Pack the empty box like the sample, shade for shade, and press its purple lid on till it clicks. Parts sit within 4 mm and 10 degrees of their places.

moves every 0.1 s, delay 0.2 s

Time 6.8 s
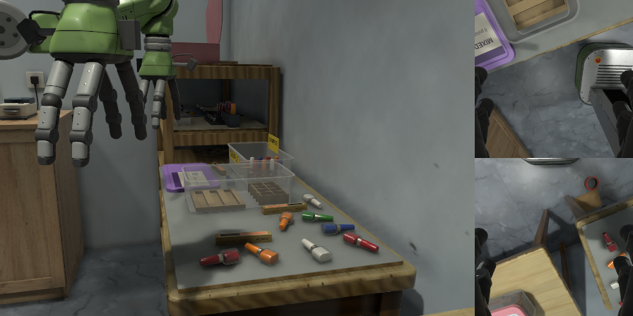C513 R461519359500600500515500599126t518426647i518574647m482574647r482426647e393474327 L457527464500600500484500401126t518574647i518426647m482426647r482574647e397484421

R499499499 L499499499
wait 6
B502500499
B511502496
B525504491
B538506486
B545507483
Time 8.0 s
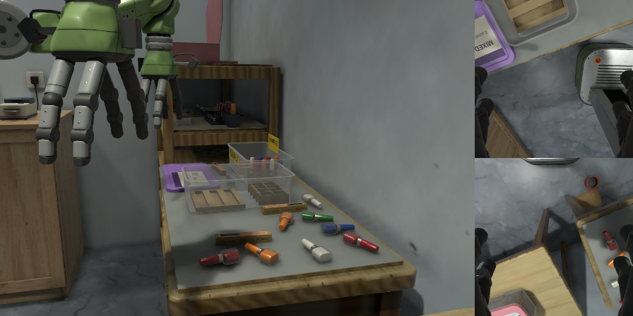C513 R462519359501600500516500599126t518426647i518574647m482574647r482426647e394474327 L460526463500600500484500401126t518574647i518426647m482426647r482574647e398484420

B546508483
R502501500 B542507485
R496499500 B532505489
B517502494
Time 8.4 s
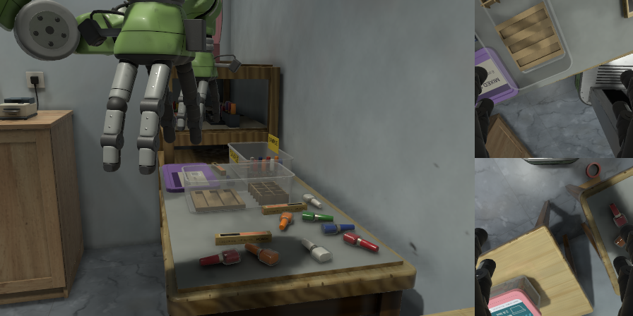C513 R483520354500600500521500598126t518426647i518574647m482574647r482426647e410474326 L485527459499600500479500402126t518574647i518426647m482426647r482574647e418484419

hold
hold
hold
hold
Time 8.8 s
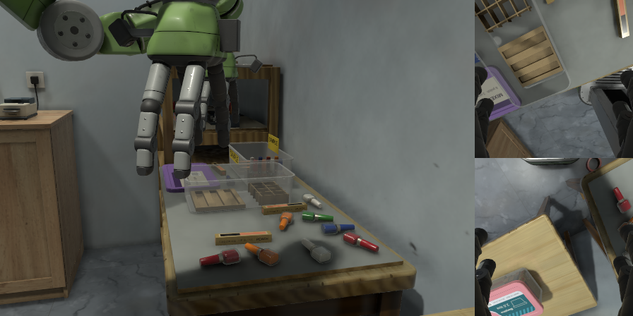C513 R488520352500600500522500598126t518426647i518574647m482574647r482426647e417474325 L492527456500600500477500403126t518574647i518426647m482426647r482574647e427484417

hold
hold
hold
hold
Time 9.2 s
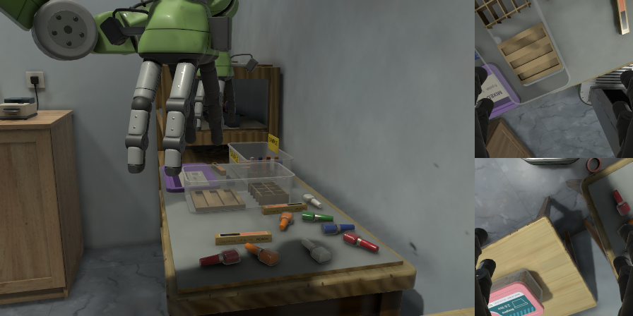C513 R487520352500600500522500598126t518426647i518574647m482574647r482426647e417474325 L491527457500600500477500403126t518574647i518426647m482426647r482574647e427484418

hold
hold
R499500499 L499500499
R501505499e501505500 L501505499e501505500
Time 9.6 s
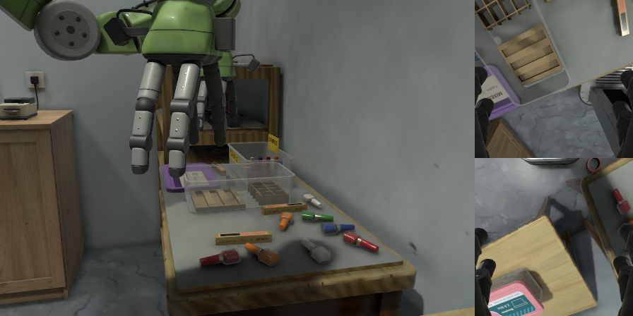C513 R487519352500600500522500598126t518426647i518574647m482574647r482426647e417474325 L491527457500600500477500403126t518574647i518426647m482426647r482574647e428484418

R501512499e500513500 L501512500e500513500
R499520500e500520500 L499520500e500520500
R499525500e499524500 L498525499e499524500
R498528500e500526500 L498527499e499526499
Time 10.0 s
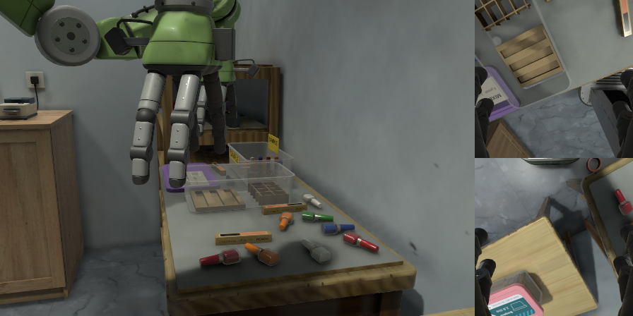C513 R488523352500600500522500598126t518426647i518574647m482574647r482426647e418476325 L491531457500600500477500403126t518574647i518426647m482426647r482574647e428486418

R498525499e500525500 L499525499e500525500
R499523499e500524500 L499523500e500523500
R499521499e500522500 L499521500e500522500
R499521500e500522500 L499521500e500522500
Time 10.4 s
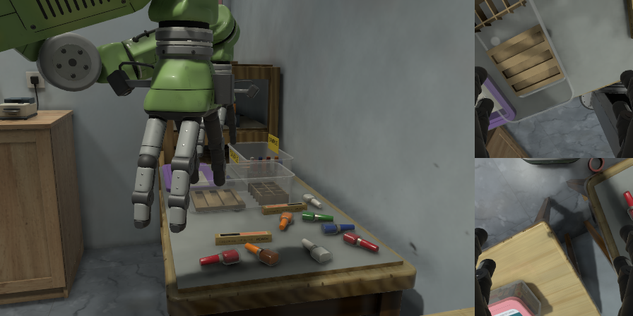C513 R488535352500600500522500598126t518426647i518574647m482574647r482426647e417489325 L491543457500600500477500403126t518574647i518426647m482426647r482574647e428499418

R499518500e500520500 L499517499e501520500
R499510499e501514500 L499510499e501514500
R499503499
hold
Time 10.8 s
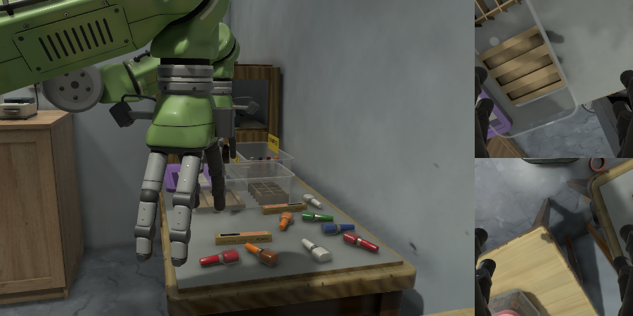C513 R488543352500600500522500598126t518426647i518574647m482574647r482426647e417496325 L491550457500600500478500403126t518574647i518426647m482426647r482574647e428506418

hold
hold
hold
L502500498t500494500i500506500m500506500r500494500
L506501495500499500500t500489500i500511500m500511500r500489500
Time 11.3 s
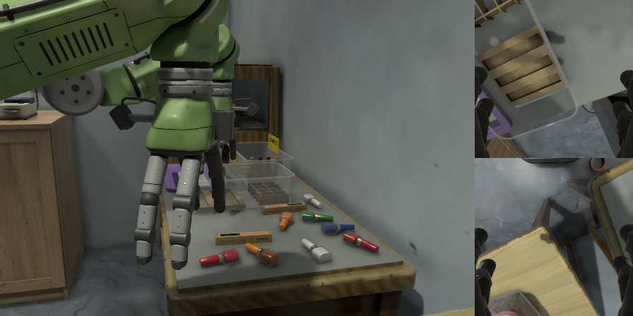C513 R488543352500600500522500598126t518426647i518574647m482574647r482426647e418497325 L491550457500600500477500403126t518574647i518426647m482426647r482574647e428507418

L510502492500498500500t500488500i500512500m500512500r500488500
L513502489500497500500t500491500i500511500m500511500r500489500
L515502486500496500500t500493500i500511500m500511500r500489500
L516503483500495499500t500495500i500511500m500511500r500489500
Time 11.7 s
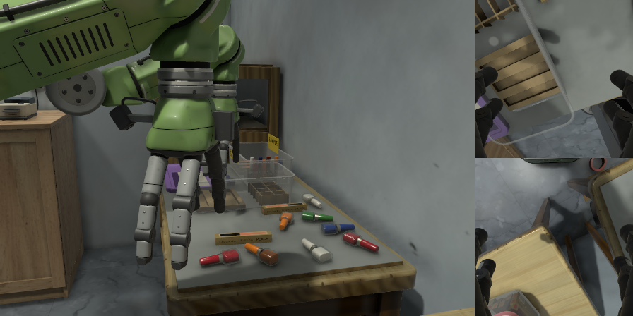C513 R488543352500600500522500598126t518426647i518574647m482574647r482426647e418497325 L494551454499600500479500402109t518562647i518438647m482438647r482562647e429507418

L514504481500495499500t500495500i500511500m500511500r500489500
L513504479500495500500t500494500i500511500m500511500r500489500
L512503479500494500500t500493500i500511500m500511500r500489500
L512503478500493499500t500492500i500511500m500511500r500489500
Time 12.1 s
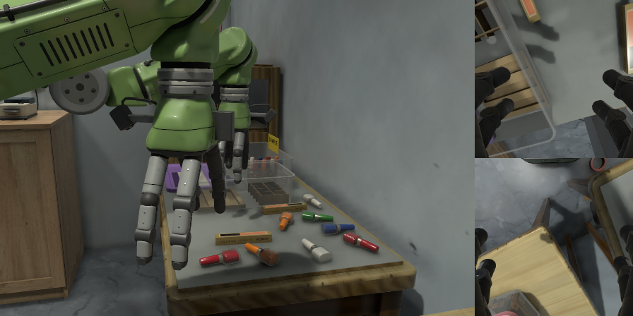C513 R488543352500600500522500598126t518426647i518574647m482574647r482426647e418497325 L501553447500600500486500401089t518555647i518450647m482450647r482550647e431507418

L511503478500493499500t500491500i500512500m500512500r500488500
L510503478500493499500t500491500i500512500m500512500r500488500
L509504477499493500500t500491500i500512500m500512500r500488500
L509504477499493500500t500491500i500512500m500512500r500488500
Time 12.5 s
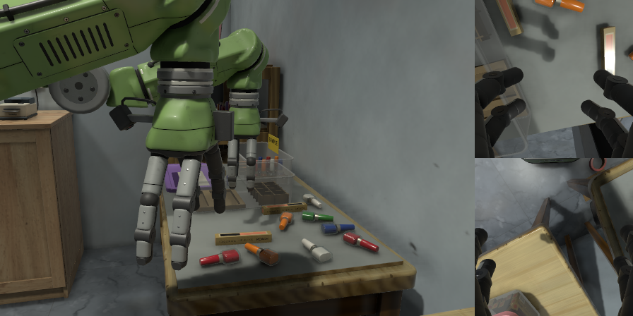C513 R488543352500600500522500598126t518426647i518574647m482574647r482426647e418497325 L506554438500600501496501400066t518545647i518463647m482463647r482537647e433506418

L508503477500494499500t500488500i500511500m500511500r500489500e503503498
L507504476500494499500t500488500i500506500m500506500r500494500
L504504476500494500500t500487500i500505500m500505500r500495500
L502504476500494500500t500495499i500508498m500508498r500492498
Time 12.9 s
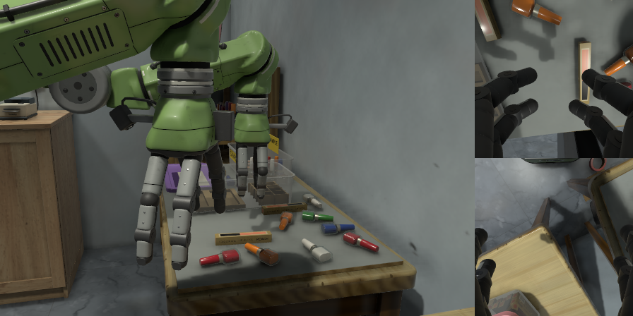C513 R488543352500600500522500598126t518426647i518574647m482574647r482426647e418498325 L509556428500600501505501400040t518533647i518477647m482477647r482523647e434506417

L499509479500495500500t500480493i500530487m500530487r500470487
L497513482499496499500t500496500i500500499m500500499r500500499
L497515489499497499500t500487496i500514494m500514494r500486494
L498515495t500506503i500484506m500486505r500514505
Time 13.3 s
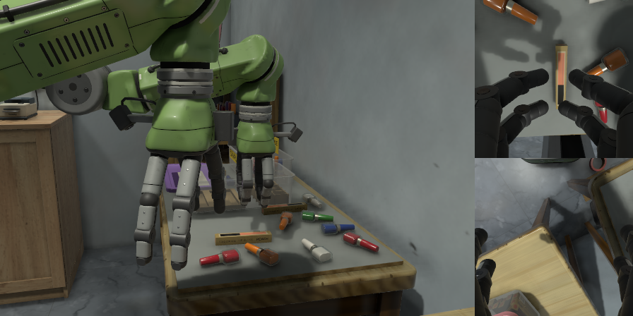C513 R488543352500600500522500598126t518426647i518574647m482574647r482426647e418498325 L510559419500600501513501401007t518517644i518494642m482493642r482507642e434506415

L498512498500499500500
L499508499
L499504500
hold
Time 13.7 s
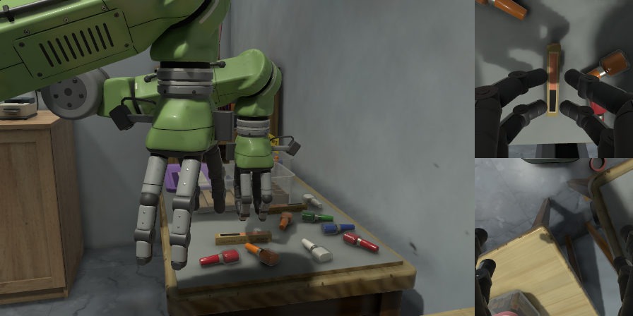C513 R488543352500600500522500598126t518426647i518574647m482574647r482426647e418498325 L509565417500600500516500401019t518519646i518484646m482483646r482517646e432508415

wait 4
L499499499
hold
hold
L499499500
hold
L498500500
L495504499
L492508499
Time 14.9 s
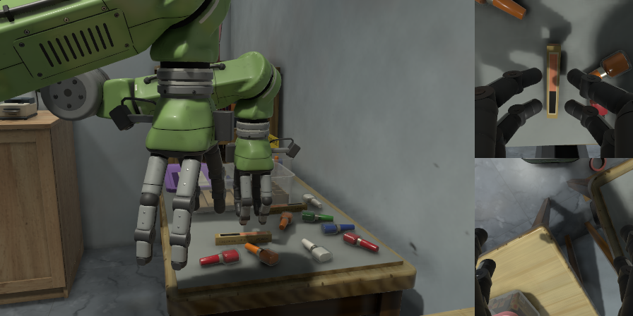C513 R488543352500600500522500598126t518426647i518574647m482574647r482426647e418498325 L509566417500600500516500401024t518520646i518480647m482480647r482520647e432509415

L491512499
L492515499
L495516499
L498514500
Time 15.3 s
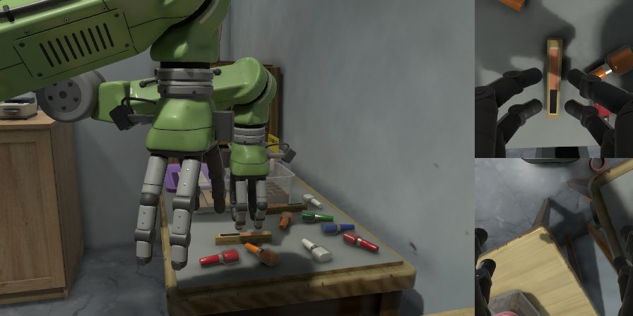C513 R488543352500600500522500598126t518426647i518574647m482574647r482426647e418498325 L507569417500600500516500401024t518520646i518480647m482480647r482520647e430510415

L499510500
L499506500
hold
hold
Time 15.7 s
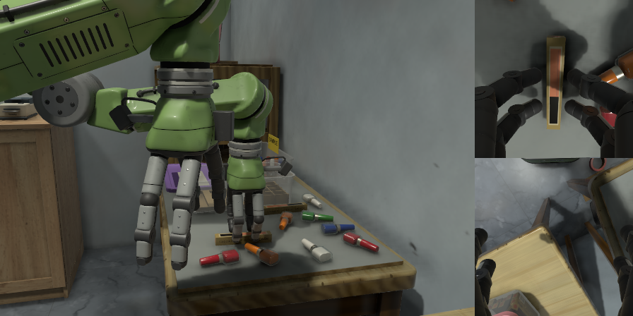C513 R488543352500600500522500598126t518426647i518574647m482574647r482426647e418498325 L506575417500600500516500401024t518520646i518480647m482480647r482520647e429512415

hold
Lt500495500i500505500m500505500r500495500
L500499499
L500499499499499500500i500505500m500505500r500495500
Lt500495500i500505500m500505500r500495500
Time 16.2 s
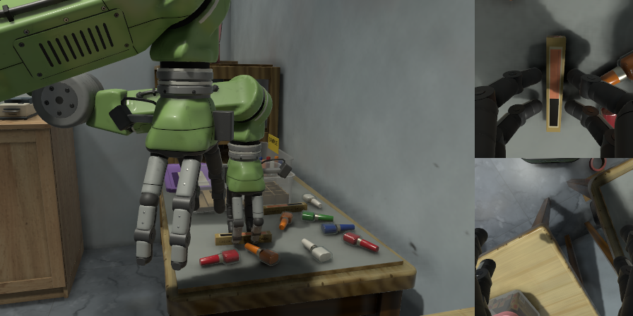C513 R488543352500600500522500598126t518426647i518574647m482574647r482426647e418498325 L506576417500600500516500401023t518519646i518481647m482480647r482520647e428512415

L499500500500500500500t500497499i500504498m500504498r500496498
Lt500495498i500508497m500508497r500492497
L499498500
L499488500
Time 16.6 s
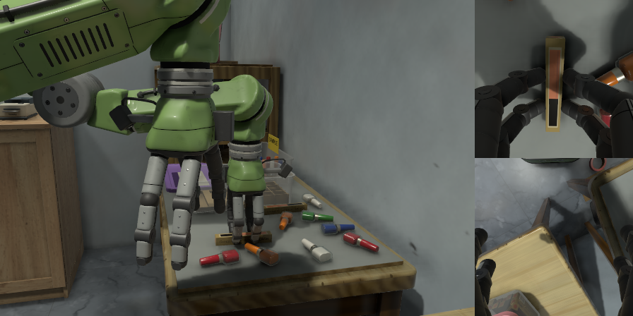C513 R488543352500600500522500598126t518426647i518574647m482574647r482426647e418498325 L506575416500600499517499401014t518515647i518485647m482485647r482515647e429512415

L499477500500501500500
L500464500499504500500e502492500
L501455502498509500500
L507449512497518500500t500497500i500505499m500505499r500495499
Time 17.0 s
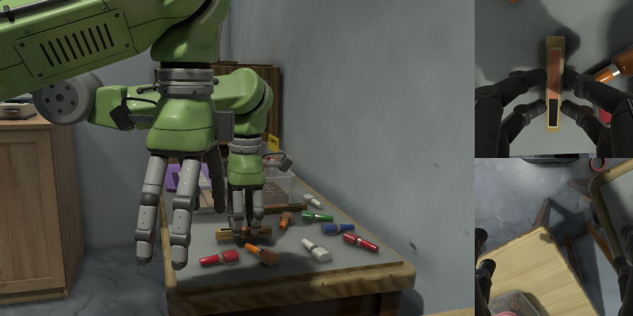C513 R488543352500600500522500598126t518426647i518574647m482574647r482426647e418498325 L506571417500600500516500401013t518515646i518486646m482486646r482515646e429510415

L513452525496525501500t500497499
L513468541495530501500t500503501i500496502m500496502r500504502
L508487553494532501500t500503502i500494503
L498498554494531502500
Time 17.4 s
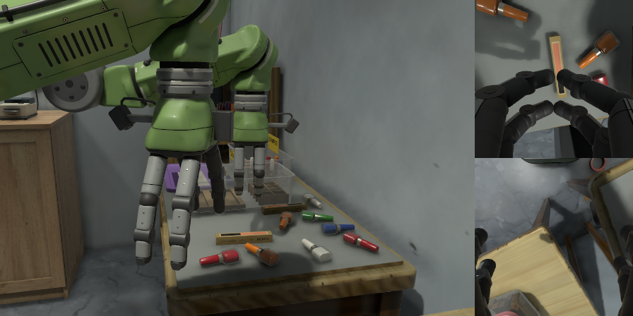C513 R487543352500600500522500598126t518426647i518574647m482574647r482426647e418498325 L509552421500600496493496400000t518509645i518494644m482493644r482507644e434504416

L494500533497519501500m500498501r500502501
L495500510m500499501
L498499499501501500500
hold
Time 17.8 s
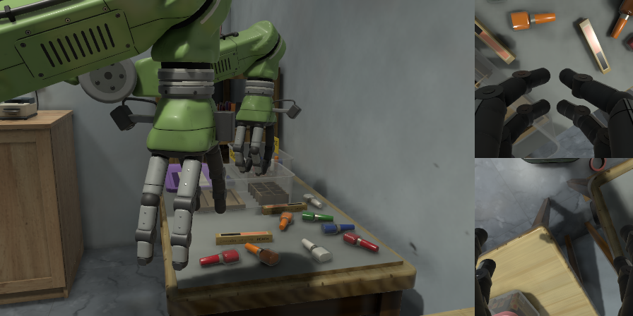C513 R488543352500600500522500598126t518426647i518574647m482574647r482426647e418498325 L511549440494599489456487411008t518512647i518488647m482489646r482511646e443502422

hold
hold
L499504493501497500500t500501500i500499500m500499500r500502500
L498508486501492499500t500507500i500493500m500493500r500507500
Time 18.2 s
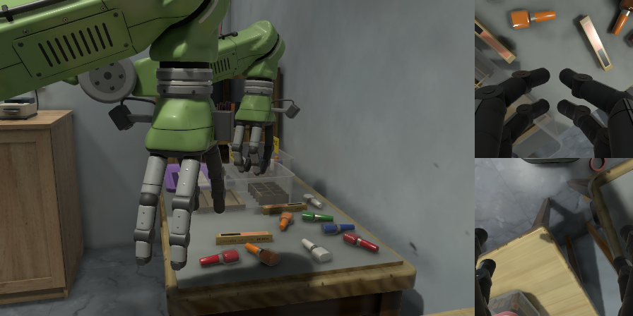C513 R488543352500600500522500598126t518426647i518574647m482574647r482426647e418498325 L510549440494599490455488412008t518512647i518488647m482488647r482512646e443502422

L498513478503486499500i500492500m500492500r500508500
L498516473504480499500t500506500
L498519469505475499500
L499520468505472498500
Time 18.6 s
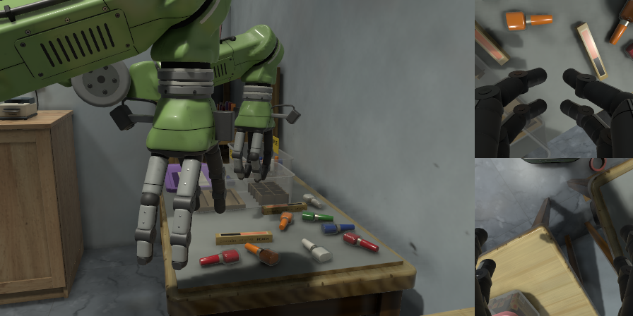C513 R488543352500600500522500598126t518426647i518574647m482574647r482426647e418498325 L510552435496599491464490407018t518518647i518483647m482483647r482517646e440504420

L498520470505475499500
L498518475504480499500
L498515481502486499500
L498511487501492500500
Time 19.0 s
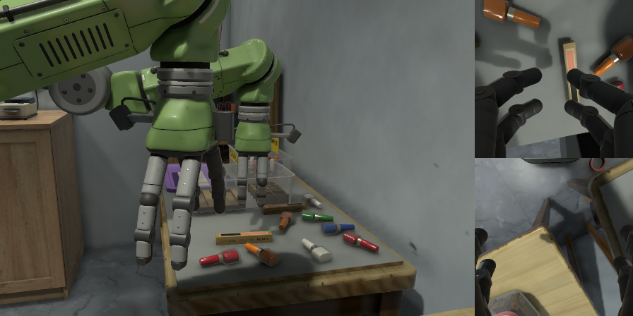C513 R488543352500600500522500598126t518426647i518574647m482574647r482426647e418498325 L509561423499600498500498400024t518520647i518480647m482480647r482520646e434507416

L499505494
L500501498
hold
hold
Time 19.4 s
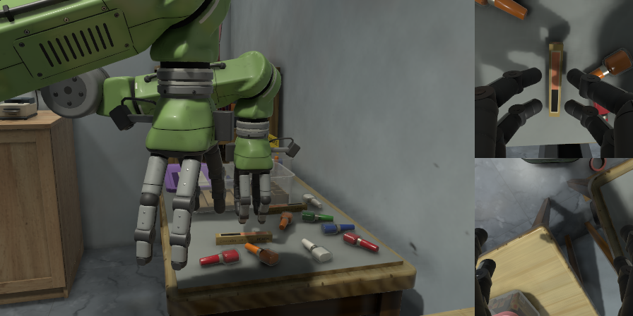C513 R488543352500600500522500598126t518426647i518574647m482574647r482426647e418498325 L509566417500600500514500401024t518520647i518480647m482480647r482520646e432508415

L495504499
L492509498500499499500
Re500499500 L491513498e491509499
L493515498
L496515499
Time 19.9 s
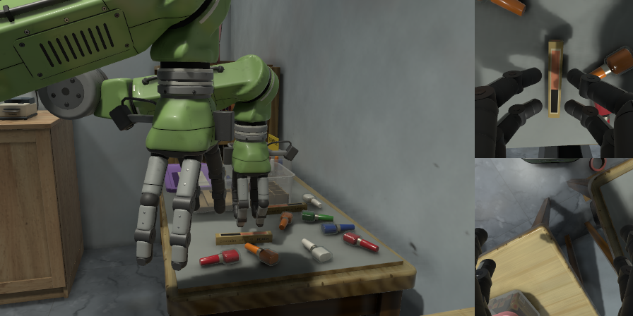C513 R488543352500600500522500598126t518426647i518574647m482574647r482426647e418498325 L508568417500600500514500401024t518520647i518480647m482480647r482520646e430508415

L498513499
L499510499
L499506500
hold
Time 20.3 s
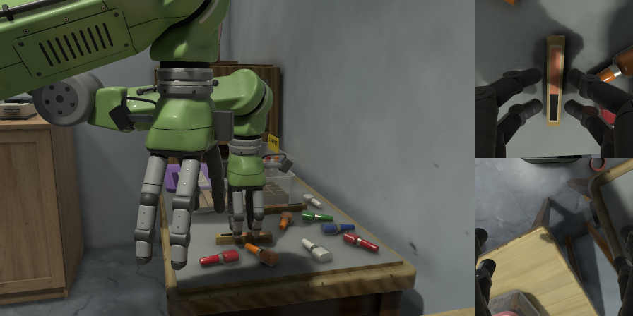C513 R488543352500600500522500598126t518426647i518574647m482574647r482426647e418498325 L506575417500600500515500401024t518520647i518480647m482480647r482520646e429512415

L499500500
hold
hold
Lt500494500i500506500m500505500r500495500
